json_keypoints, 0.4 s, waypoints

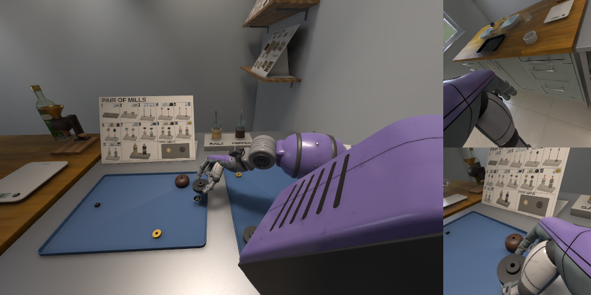R 430 -334 978, 28 59 -76, 90 -43 0, 31, tips 15 14 124, 16 76 126, 6 45 63, -10 42 56. L 328 498 1136, 0 0 -100, -100 0 0, 96, tips 15 12 123, 21 -106 124, 4 -106 125, -13 -107 122. Base. Head -52 31. Camera 141 -71 1342, 53 -67 -51, -78 -62 0
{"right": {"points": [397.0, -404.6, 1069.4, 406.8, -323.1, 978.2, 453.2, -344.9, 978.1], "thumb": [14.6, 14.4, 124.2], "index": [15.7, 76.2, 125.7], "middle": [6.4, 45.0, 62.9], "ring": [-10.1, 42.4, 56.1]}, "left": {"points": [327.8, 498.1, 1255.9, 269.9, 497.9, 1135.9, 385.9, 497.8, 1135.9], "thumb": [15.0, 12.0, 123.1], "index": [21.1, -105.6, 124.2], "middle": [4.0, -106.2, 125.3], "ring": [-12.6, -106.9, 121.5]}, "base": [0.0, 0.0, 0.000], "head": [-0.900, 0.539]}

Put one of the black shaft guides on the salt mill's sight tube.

{"right": {"points": [419.3, -475.6, 1104.8, 454.4, -404.2, 1013.1, 482.7, -427.3, 1013.2], "thumb": [15.7, 27.9, 122.7], "index": [16.6, 63.7, 123.6], "middle": [6.4, 44.5, 63.2], "ring": [-10.1, 42.2, 56.4]}, "left": {"points": [327.8, 498.0, 1255.9, 269.8, 497.8, 1135.9, 385.8, 497.8, 1136.0]}, "head": [-0.898, 0.539]}
